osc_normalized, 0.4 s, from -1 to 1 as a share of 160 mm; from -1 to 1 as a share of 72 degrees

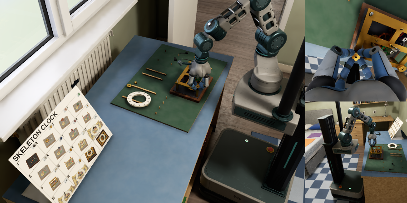R 371 113 104, 0 0 -100, -43 -90 1, 19, tips 0 -19 157, 19 0 157, 0 19 157, -19 0 158. Base. Camera -13 1253 1139, 35 -62 -70, -87 -49 0

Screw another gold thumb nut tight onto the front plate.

[-0.001, -0.002, 0.036, 0.004, -0.001, 0.195, 0.74, 0.000, -0.049, 0.017, 0.076, 0.000, 0.029, 0.000, 0.086, 0.035, -0.093, 0.000, 0.037, 0.000, 0.000, 0.000]
